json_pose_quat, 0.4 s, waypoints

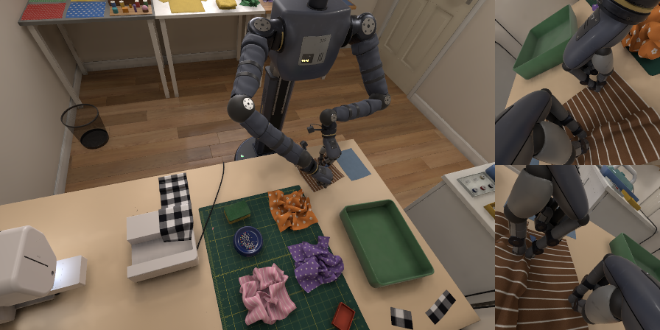R 513 -27 764, 5 13 -99, 33 93 14, 0, tips 10 45 123, 18 49 125, 6 45 63, -10 43 56, -22 42 51. L 429 20 781, 2 -10 -99, -98 -18 0, 0, tips 14 -34 125, 17 -48 124, 6 -45 63, -10 -43 56, -22 -42 51. Base. Camera 954 -574 1677, -54 23 -81, 28 96 8
{"right": {"position": [0.513, -0.027, 0.764], "rotation": [0.013, 0.169, 0.983, 0.070], "gripper": 0.000, "thumb": [0.010, 0.045, 0.123], "index": [0.018, 0.049, 0.125], "middle": [0.006, 0.045, 0.063], "ring": [-0.010, 0.043, 0.056], "little": [-0.022, 0.042, 0.051]}, "left": {"position": [0.429, 0.020, 0.781], "rotation": [0.031, 0.767, -0.640, 0.040], "gripper": 0.000, "thumb": [0.014, -0.034, 0.125], "index": [0.017, -0.048, 0.124], "middle": [0.006, -0.045, 0.063], "ring": [-0.010, -0.043, 0.056], "little": [-0.022, -0.042, 0.051]}, "base": [0.000, 0.000, 0.000]}

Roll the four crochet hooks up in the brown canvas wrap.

{"right": {"thumb": [0.018, 0.070, 0.110], "index": [0.022, 0.022, 0.110]}, "left": {"position": [0.430, 0.020, 0.778], "thumb": [0.017, -0.048, 0.121], "index": [0.020, -0.034, 0.118], "ring": [-0.010, -0.044, 0.056]}}
